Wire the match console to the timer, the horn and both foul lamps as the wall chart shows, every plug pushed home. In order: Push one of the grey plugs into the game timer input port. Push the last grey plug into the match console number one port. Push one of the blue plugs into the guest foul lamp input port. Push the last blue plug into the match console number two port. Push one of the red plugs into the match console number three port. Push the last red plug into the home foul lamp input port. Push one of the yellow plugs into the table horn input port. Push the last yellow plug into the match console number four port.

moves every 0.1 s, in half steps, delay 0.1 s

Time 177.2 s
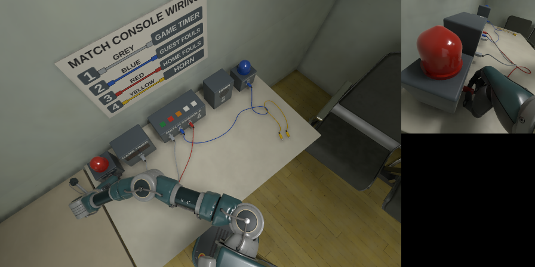C567 R388753294477591533582500558001t516536605i518559608m506545563r490543556l478541551e454682276

Rt506514493
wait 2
R500496500t503507497i502490495
R505496496t499500500i500499500
R505496496t500499500i500501500
R504494494t500498500i500502500
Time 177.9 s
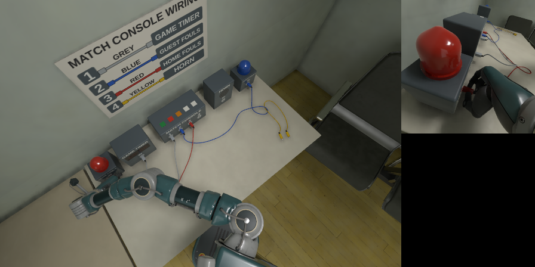C567 R388752293476591534581500558003t516535606i518560609m506545563r490543556l478541551e454682277

R506488492t500498501i500502499
R508482491t500500499i500499500
R511470488500502500500t500495501i499505499m500500501r500500501l500500501
R518462485503504501500t501496501m500499505r500499502l500500503
